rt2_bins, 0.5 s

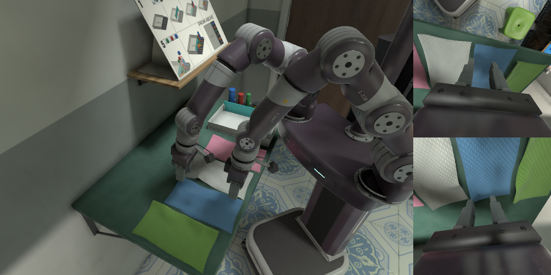R 534 -135 80, 13 -7 -99, 69 72 5, 36. L 401 -4 80, 9 -2 -100, 70 71 5, 36. Base. Camera 653 425 704, -27 -72 -64, -93 36 -1

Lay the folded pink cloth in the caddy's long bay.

0 128 127 128 128 128 128 157 128 127 128 128 128 128 157 36 56 120
